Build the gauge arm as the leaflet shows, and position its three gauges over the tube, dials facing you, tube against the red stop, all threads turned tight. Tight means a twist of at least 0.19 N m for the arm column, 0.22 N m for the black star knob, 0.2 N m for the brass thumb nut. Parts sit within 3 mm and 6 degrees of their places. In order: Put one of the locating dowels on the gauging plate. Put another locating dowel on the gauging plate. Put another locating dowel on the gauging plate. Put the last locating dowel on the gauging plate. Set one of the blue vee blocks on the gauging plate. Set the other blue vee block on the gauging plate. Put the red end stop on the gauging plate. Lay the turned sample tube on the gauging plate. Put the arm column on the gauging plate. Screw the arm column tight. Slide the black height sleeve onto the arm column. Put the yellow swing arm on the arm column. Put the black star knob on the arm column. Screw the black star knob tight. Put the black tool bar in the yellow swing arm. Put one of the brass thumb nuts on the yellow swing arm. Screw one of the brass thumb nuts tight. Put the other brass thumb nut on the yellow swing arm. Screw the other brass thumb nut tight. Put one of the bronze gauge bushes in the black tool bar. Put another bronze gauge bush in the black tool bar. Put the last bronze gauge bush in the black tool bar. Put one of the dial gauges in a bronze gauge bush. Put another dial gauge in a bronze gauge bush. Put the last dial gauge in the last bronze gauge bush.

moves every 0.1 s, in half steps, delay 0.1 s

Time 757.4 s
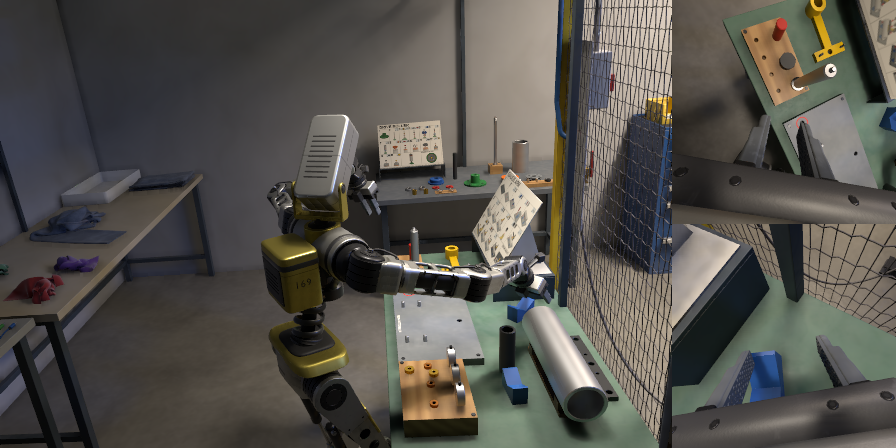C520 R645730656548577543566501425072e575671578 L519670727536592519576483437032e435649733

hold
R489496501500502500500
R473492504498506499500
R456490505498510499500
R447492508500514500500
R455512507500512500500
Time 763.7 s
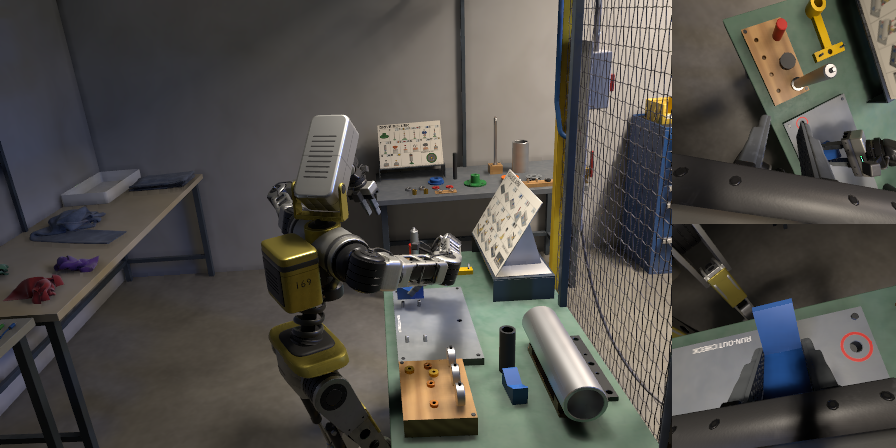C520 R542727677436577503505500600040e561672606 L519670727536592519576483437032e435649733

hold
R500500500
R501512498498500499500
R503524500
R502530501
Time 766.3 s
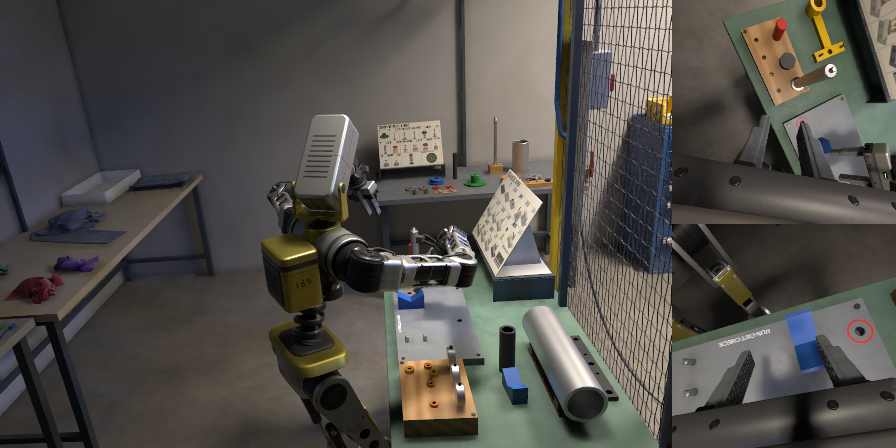C520 R547718670439579507512500599072e570668594 L519670727536592518576483437032e435649733

R543466405498524496500
R545468405497528495500
R545470405496530492500
R546470408496534492500
R543474411495536493500
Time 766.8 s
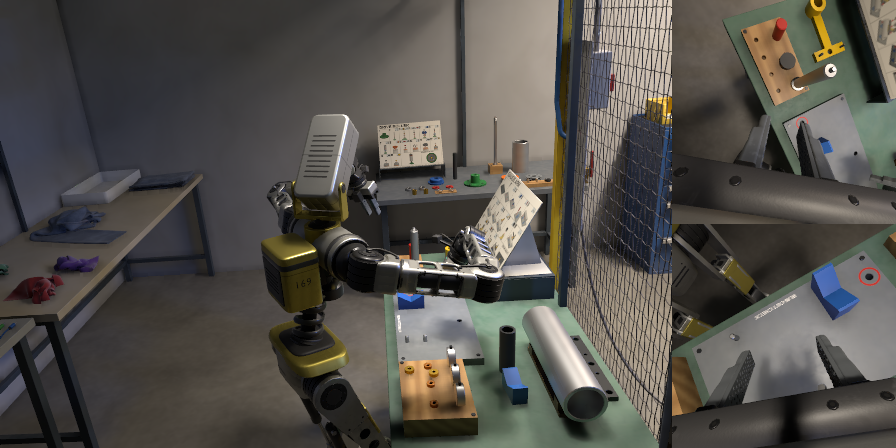C520 R558708644447583520535500594072e579663561 L519670727536592518576483437032e435649733

R542478415494536492500
R542484418492536491500
R541488420494536492500
R540492421492536494500e467476415
R538494423492536494500
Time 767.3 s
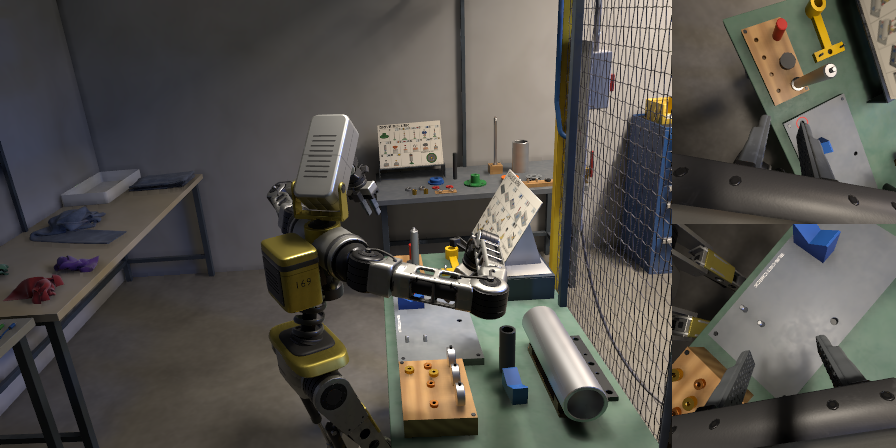C520 R571702619465588532568500573072e574657533 L519670727536592519576483437032e435649733

R537496421492536494500
R538502420490536494500
R542506415488536495500
R542508412491536495500
R544508407491536495500
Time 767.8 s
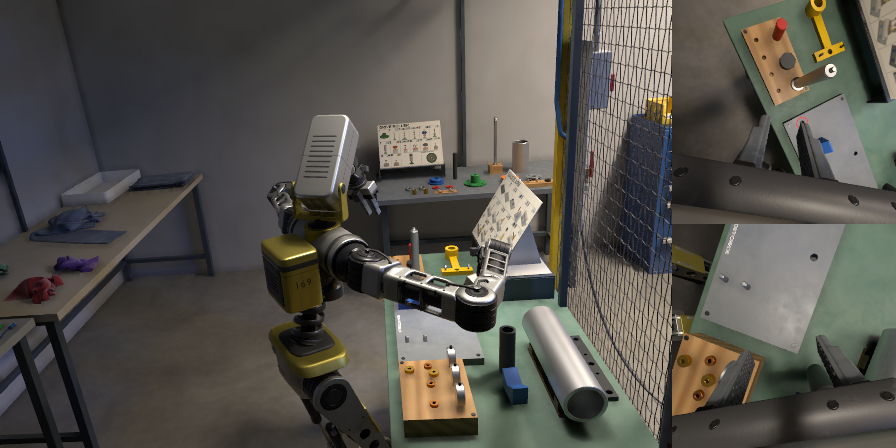C520 R582702596482592534589500546072e563652514 L519670727536592519576483437032e435649733

R545510402490534497500
R546518398490532497500
R544528401491528498500
R539550413493526499500
R533572429493522499500
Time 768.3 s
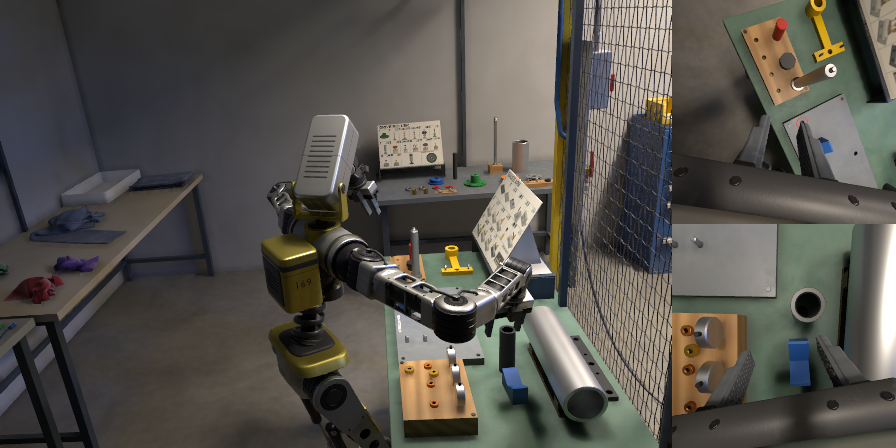C520 R594707570495595530599500517072e549650501 L519670727536592519576483437032e435649733

R523588451493518499500
R513594469493516499500
R506576487496512499500
R503550497498506499500
R500524500
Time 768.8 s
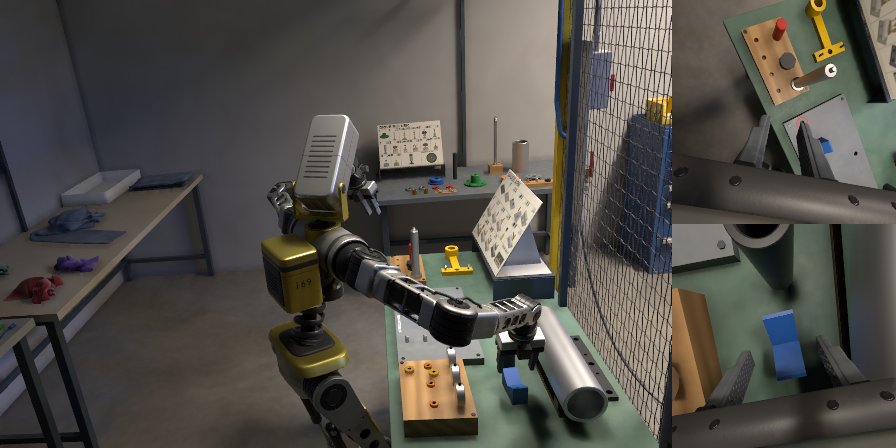C520 R599728560499597526600501503072e548652501 L519670727536592519576483437032e435649733

R499508502500502500500
hold
hold
R497514500500498500500
R497528500501496498500
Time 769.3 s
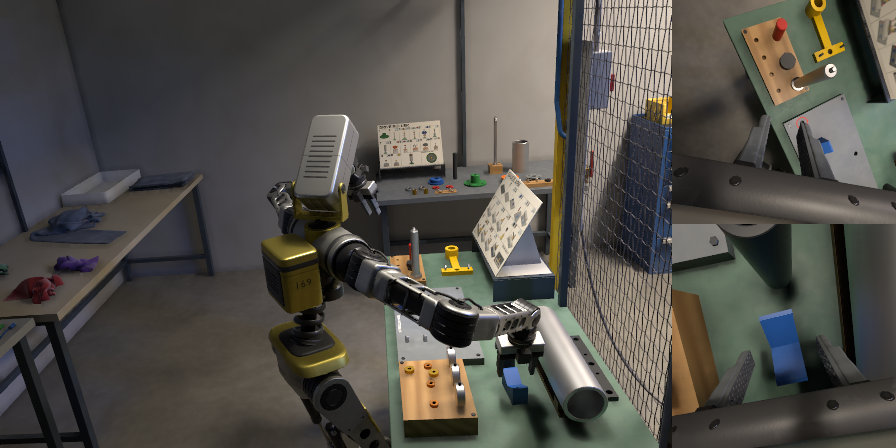C520 R599731560499597526600500501072e549653501 L519670727536592519576483437032e435649733

R499544502
R500552500500498500500
R500544500
R500528500e509504508
R500514500e505498504
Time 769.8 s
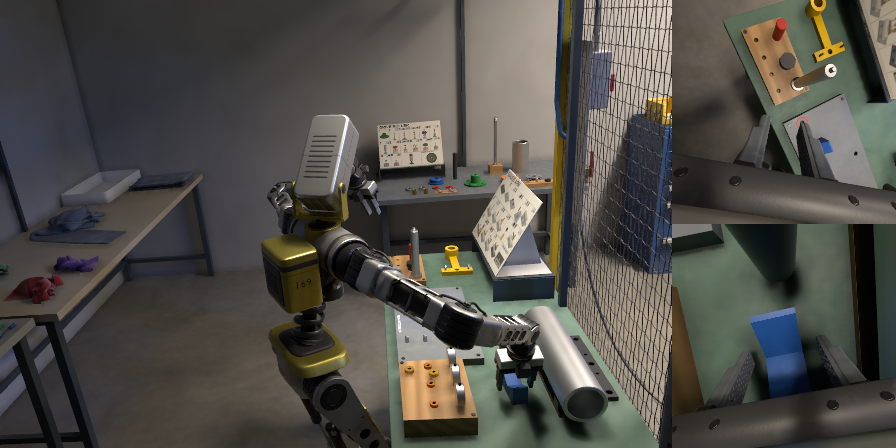C520 R598743560499597526600500504072e551656503 L519670727536592519576483437032e435649733

Re500498500
R500500500
hold
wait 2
R500500500500500500460
R500500500500500500460
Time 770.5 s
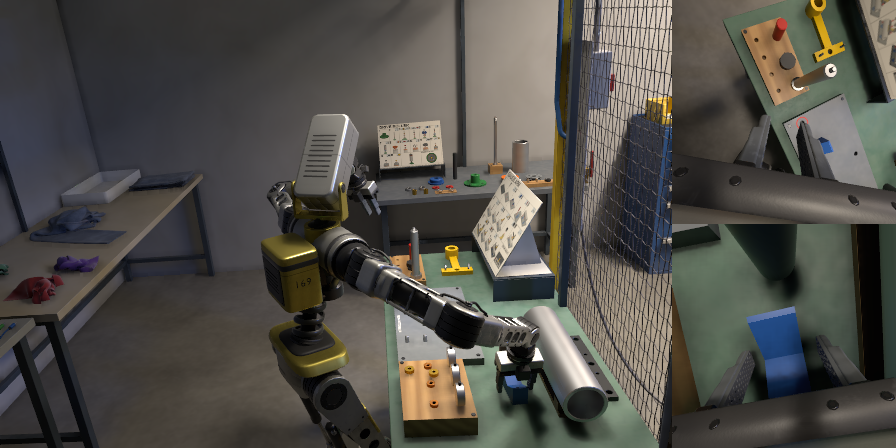C520 R599744560499597526600500504072e552656504 L519670727536592519576483437032e435648733

R500500500500500500466
hold
R500492500
R500476500500498500500
R500446500500494500500
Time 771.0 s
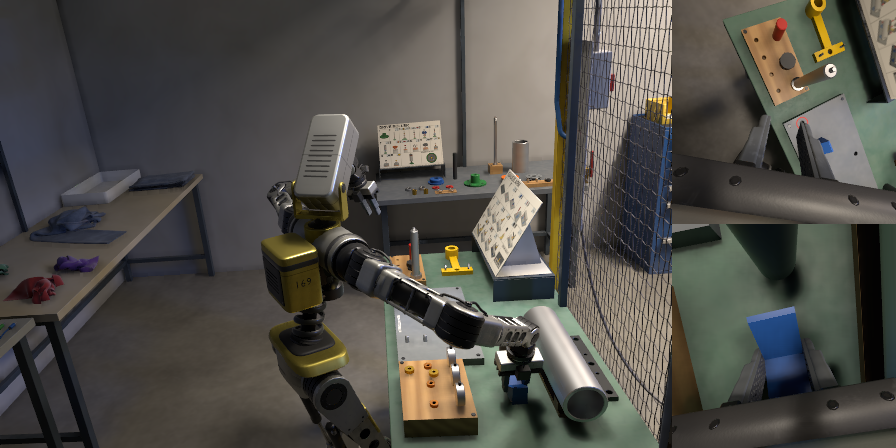C520 R598743560499597526600500504040e552656504 L519670727536592519576483437032e435648733

R500418500501486498500
R497400503500480500500
R494394508500476500500
R483400517500472500500
R470410530500468500500
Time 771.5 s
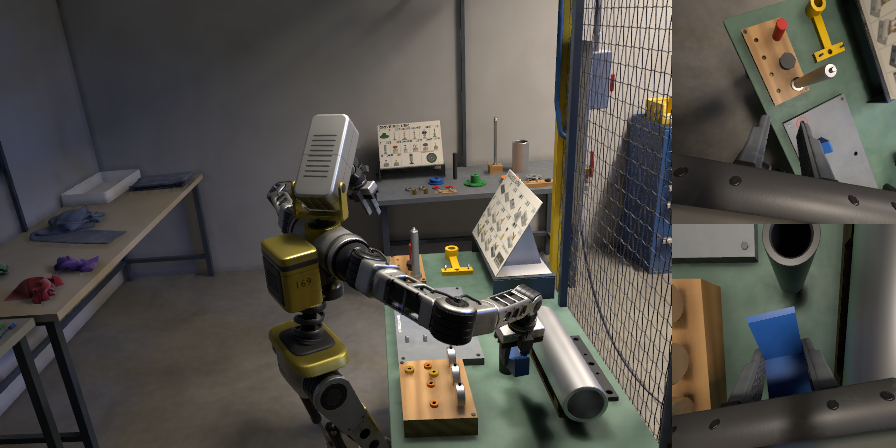C520 R597719561495597525598500520040e548651500 L519670727536592519576483437032e435648733

R460424545500466500500
R454444552500464500500
R450464554502464501500
R450480554502464501500
R451488556500464500500
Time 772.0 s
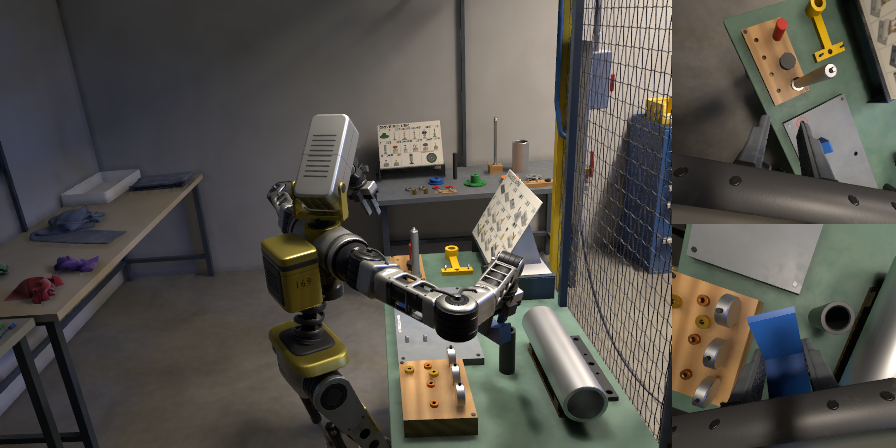C520 R585704574487597522586500551040e550650502 L519670727536592519576483437032e435648733

R451492553500464500500e534500525
R452496551502464501500e531498526
R453500550502464501500
R453506550500464500500
R452508551500464500500
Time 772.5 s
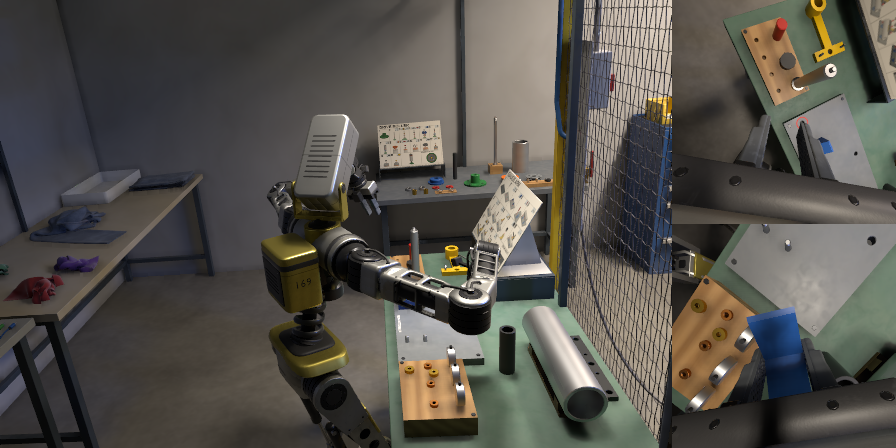C520 R573703587481597517566500575040e559651509 L519670727536592519576483437032e435649733

R451512553500464500500
R450518554500464500500
R447524557500466500500
R443530562502466501500e541516573
R439536567502466501500
